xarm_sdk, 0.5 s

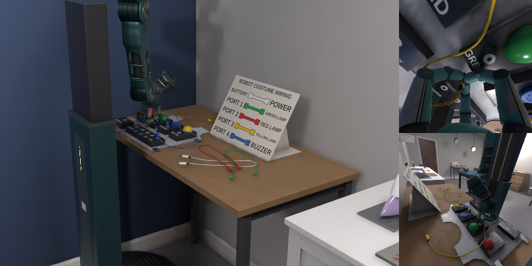R 258 258 31, -16 0 -99, 52 -85 -8, 6, tips 0 -14 138, 6 3 134, -12 7 138. Base. Camera -830 -1921 825, 50 80 -33, 85 -53 0
arm.set_servo_cartesian([258.1, 257.9, 30.5, -175.4, 7.8, 31.8])
arm.set_gripper_position(34)
arm.move_thumb(0.0, -13.5, 137.8)
arm.move_index(5.7, 3.3, 134.1)
arm.move_middle(-11.9, 6.9, 138.1)
base.move(0.0, 0.0, 0.0)

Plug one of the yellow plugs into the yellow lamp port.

arm.set_servo_cartesian([279.0, 258.3, 35.0, -177.9, 3.3, 31.5])
arm.set_gripper_position(0)
arm.move_thumb(0.0, -6.1, 133.3)
arm.move_index(1.9, 1.4, 131.5)
arm.move_middle(-2.4, 1.4, 131.7)
